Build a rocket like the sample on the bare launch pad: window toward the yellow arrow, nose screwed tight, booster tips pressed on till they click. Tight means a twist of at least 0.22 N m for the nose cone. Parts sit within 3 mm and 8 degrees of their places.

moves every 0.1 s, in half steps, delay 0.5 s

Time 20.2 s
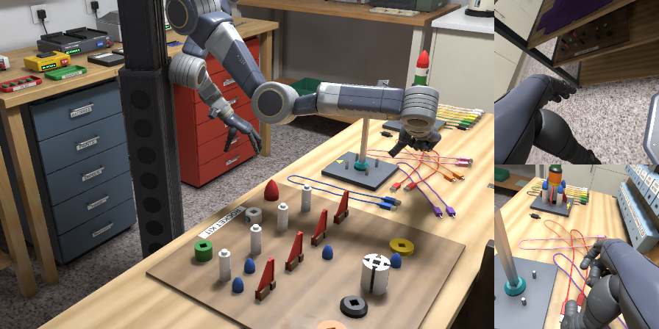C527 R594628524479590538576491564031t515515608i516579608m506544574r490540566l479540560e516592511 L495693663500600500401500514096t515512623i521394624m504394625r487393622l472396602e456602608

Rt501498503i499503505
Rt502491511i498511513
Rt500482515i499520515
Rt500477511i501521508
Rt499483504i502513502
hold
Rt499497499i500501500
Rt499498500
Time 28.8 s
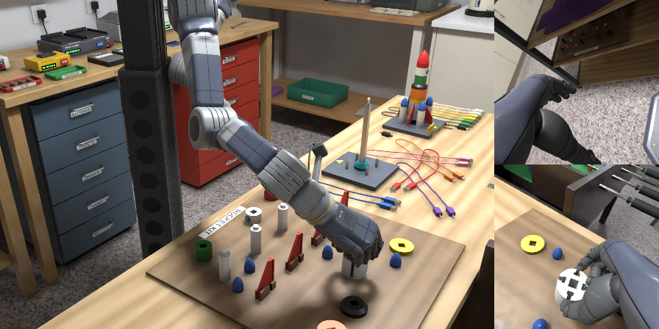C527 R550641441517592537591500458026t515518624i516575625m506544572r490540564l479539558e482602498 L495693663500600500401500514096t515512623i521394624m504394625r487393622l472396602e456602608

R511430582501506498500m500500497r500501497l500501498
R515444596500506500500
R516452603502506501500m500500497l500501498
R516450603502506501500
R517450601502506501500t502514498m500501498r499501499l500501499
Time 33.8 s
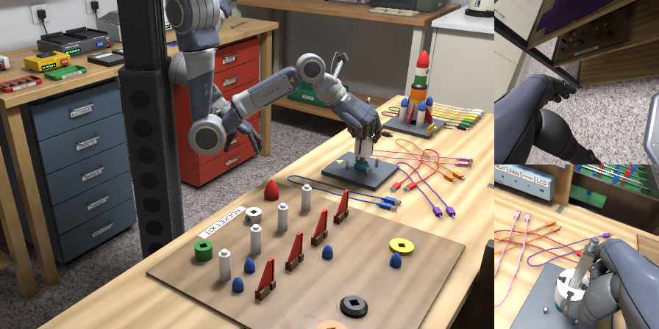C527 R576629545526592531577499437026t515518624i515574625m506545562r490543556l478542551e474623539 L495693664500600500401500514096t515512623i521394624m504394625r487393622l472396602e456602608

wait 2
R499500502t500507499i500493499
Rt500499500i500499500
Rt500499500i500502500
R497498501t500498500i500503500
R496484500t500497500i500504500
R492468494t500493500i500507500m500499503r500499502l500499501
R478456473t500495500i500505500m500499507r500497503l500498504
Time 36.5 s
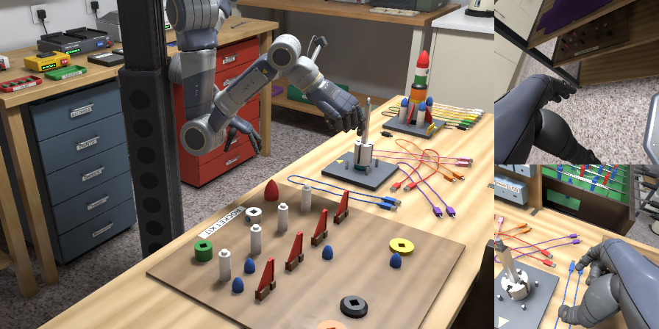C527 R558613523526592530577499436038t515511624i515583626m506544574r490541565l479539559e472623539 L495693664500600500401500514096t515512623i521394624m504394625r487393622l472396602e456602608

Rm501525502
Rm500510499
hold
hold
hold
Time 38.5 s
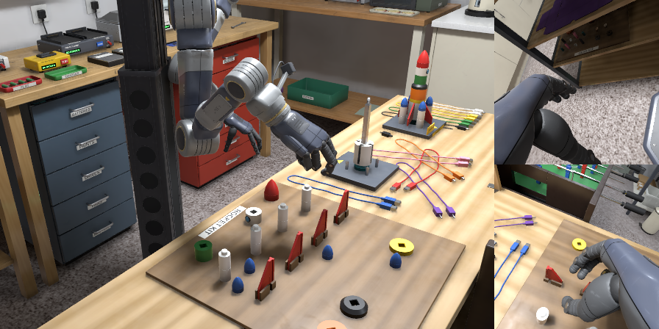C527 R534618483523593528579500438032t515524625i523571626m506570626r490541565l479539559e469622533 L495693663500600500401500514096t515512623i521394624m504394625r487393622l472396602e456602608

R445510411496500503500t500502500l500500499
R445510411496500503500t500503499i500497499m500498499
R447510411496500503500t500498500i501500500m501500500
R450514413495500502500t500499500i500501500
R458520420m500501501
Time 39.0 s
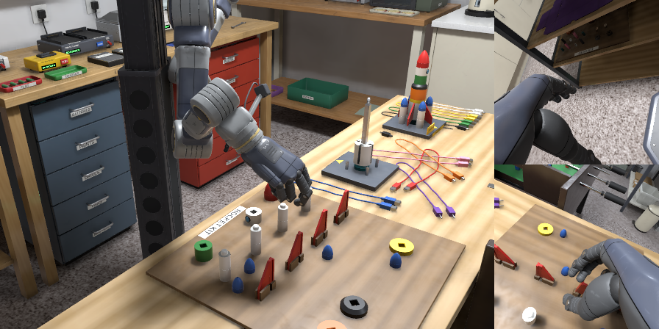C527 R519622458520594526579500439024t515527624i523566626m506566625r490541566l479539560e467617520 L495693663500600500401500514096t515512623i521394624m504394625r487393622l472396602e456602608

R477528445497500501500
R495532470
R505520491
hold
R501498503
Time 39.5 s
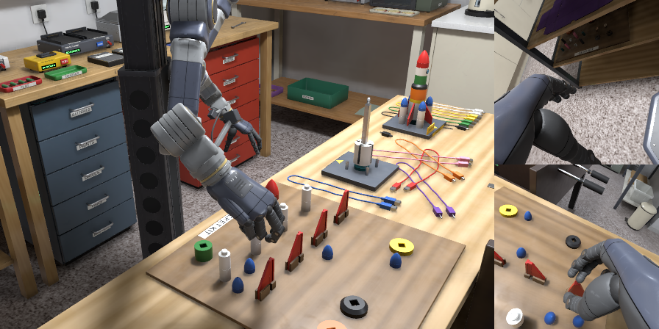C527 R505626434518595524580500440022t515528624i524565625m507565625r490541566l478539559e463608505 L495693663500600500401500514096t515512623i521394624m504394625r487393622l472396602e456602608

hold
hold
hold
hold
R501498503
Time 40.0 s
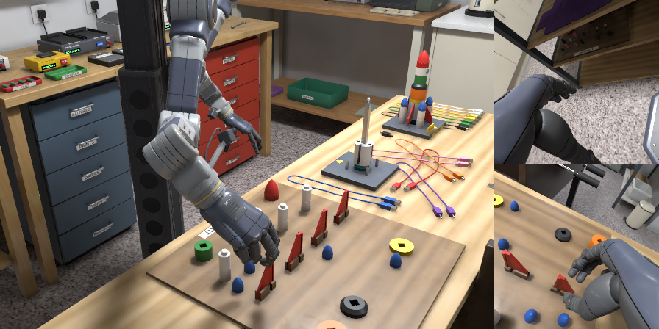C527 R503631427518595524580500440022t515528624i523566625m506566626r490541566l478539559e463605501 L495693663500600500401500514096t515512623i521394624m504394625r487393622l472396602e456602608

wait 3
R509514496
R517530489
R514544491
R505550496
R501546503
R498532504
R499516502
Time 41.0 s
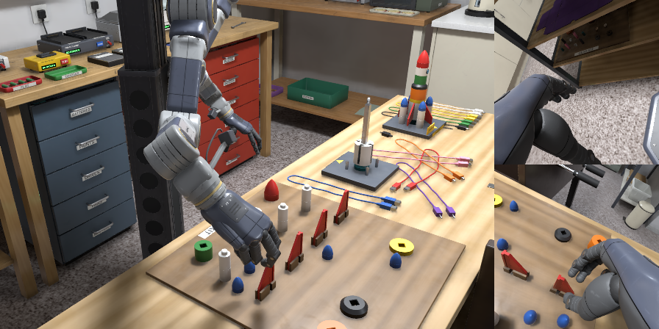C527 R504632427518596524580500440022t515528624i523566625m506566626r490541566l478539559e463605501 L495693663500600500401500514096t515512623i521394624m504394625r487393622l472396602e456602608

hold
hold
hold
hold
Rt500504500i500496500m500494499
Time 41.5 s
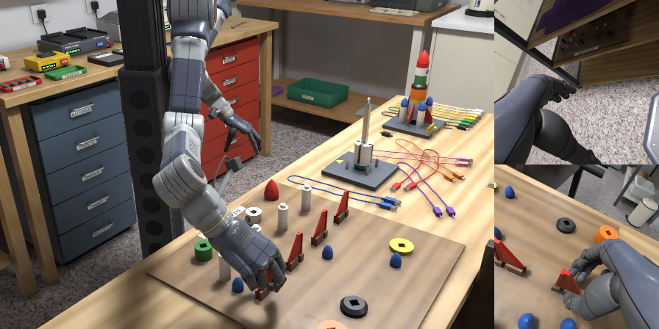C527 R506644425518595524580500440022t515528624i523566625m506566626r490541566l478539559e465606502 L495693663500600500401500514096t515512623i521394624m504394625r487393622l472396602e456602608

hold
Ri500496500m500495500
Rt500503500i500496500m500496500
Ri500496500m500496500
Rt500503500i500495500m500495500
Rt500503500i500495500m500496500
R499494502t500503500i500495500m500498500
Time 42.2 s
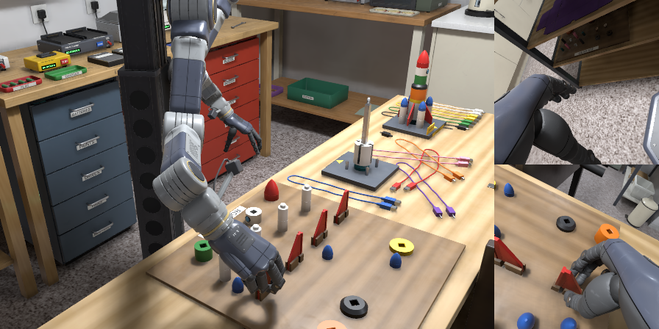C527 R506645425518596524580500440015t515531624i523562625m506560625r490541566l478539559e465606502 L495693663500600500401500514096t515512623i521394624m504394625r487393622l472396602e456602608

R499480502t500503501i500495500m500501500
R498462504t500503501i500495500e491494495
R501442507t500502499i500499499m500498499
R507432517t500506497i499497498m500495498r500500499l501500499
R523438543t501510496i499497498m500494498r500500497l501500497
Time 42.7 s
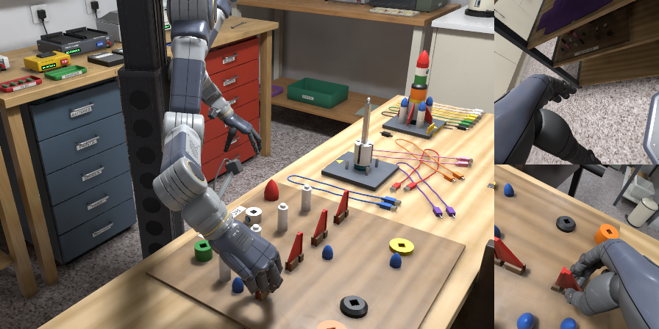C527 R506644425518596524580500440005t515535624i523556625m506556626r490541566l478539559e465606502 L495693663500600500401500514096t515512623i521394624m504394625r487393622l472396602e456602608

R537448571500502500500i499496498
R547460588i499495498r500500497l501500497
R549468593502502501500r500500497l501501497
R550476594502502501500
R550480594r500500497l500500498
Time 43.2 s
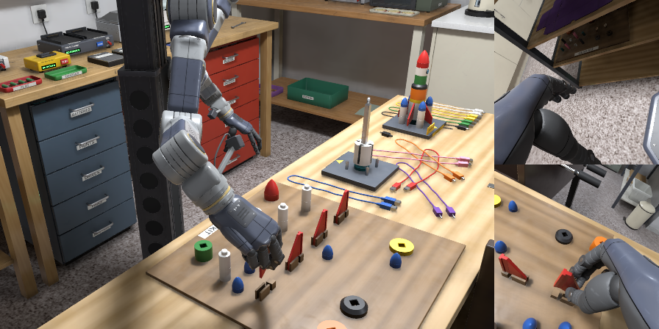C527 R507632428518596523580500440002t515537624i524553625m506554625r490541565l479539559e464605501 L495693663500600500401500514096t515512623i521394624m504394625r487393622l472396602e457602608

R549484596501502498500l500500498e506526548
R549488596r500501497e504524549
R551492597
R551494597502502501500l500501499
R551498597r499501499
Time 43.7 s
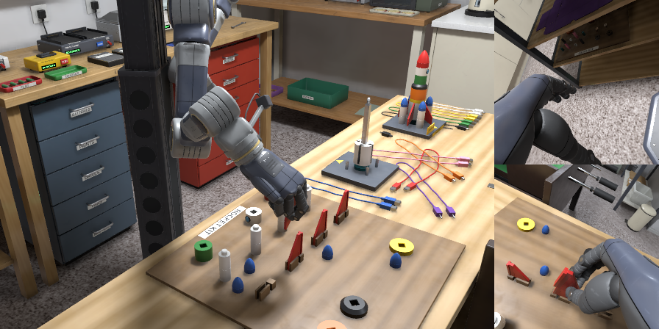C527 R521623451518596522578500438001t515537624i524553625m507554625r490541560l479540554e467614513 L495693663500600500401500514096t515512623i521394624m504394625r487393622l472396602e457602608

R549498596500502500500
R548498597
R548498597500502500500r500501499l500501499
R551500597
R551500597500502500500
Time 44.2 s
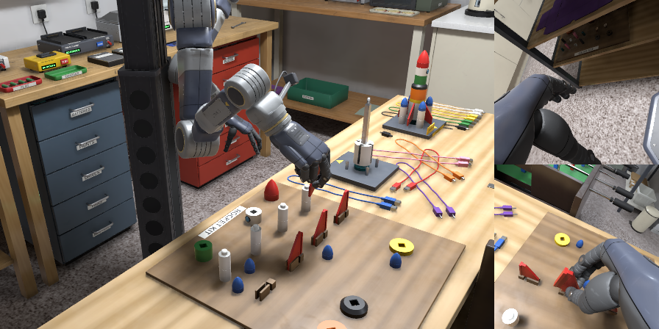C527 R535620477519596522577500436001t515537624i524553625m507554625r490541557l479540552e469620527 L495693663500600500401500514096t515512623i521394624m504394625r487393622l472396602e456602608

R549498596
R549498596501502498500
R549498596
R549500593500502500500e520494479
R545508582e523494478
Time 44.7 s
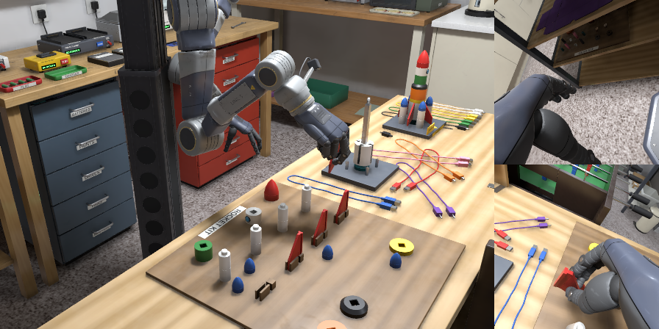C527 R549620502519596522576500435001t515537624i524553625m507554625r490543556l478542551e470623538 L495693663500600500401500514096t515512623i521394624m504394625r487393622l472396602e456602608

R538518570500502500500e520496488
R530524551
R521524533
R510514516
hold
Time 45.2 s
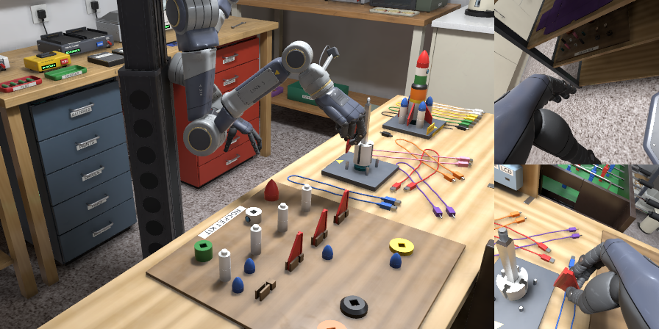C527 R565621529519596521574500433001t515537624i524553625m507554625r490543556l478542551e475622536 L495693664500600500401500514096t515512623i521394624m504394625r487393622l472396602e456602608

Rt502509497i499496499
hold
hold
hold
hold
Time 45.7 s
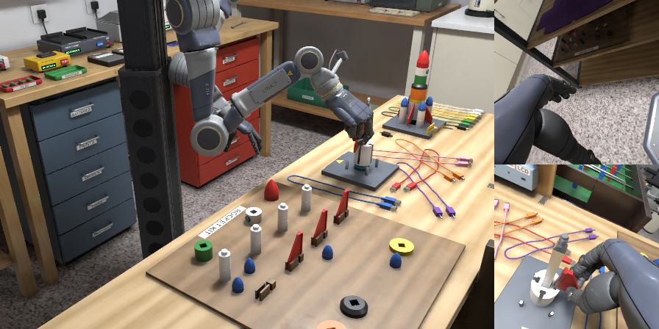C527 R570626537519596521574500433001t515537624i524553625m507554625r490543556l478542551e477622536 L495693664500600500401500514096t515512623i521394624m504394625r487393622l472396602e456602608

hold
R497500501
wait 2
R497498501
hold
R497500501495500497500
